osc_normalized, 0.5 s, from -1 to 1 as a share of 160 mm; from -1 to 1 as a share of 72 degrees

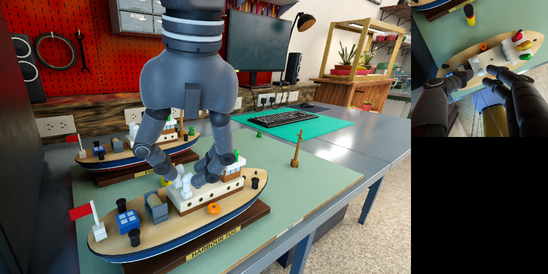R 551 -28 1013, 25 -6 -97, -36 -93 -4, 22, tips 0 -25 177, 15 23 178, -15 17 177. Camera 300 76 1174, 82 -44 -36, -47 -88 3

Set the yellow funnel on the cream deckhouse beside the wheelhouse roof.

[0.529, -0.066, 0.126, 0.015, 0.081, -0.143, 0.53, 0.000, 0.000, 0.000, 0.000, -0.007, 0.005, 0.000, 0.005, 0.007]
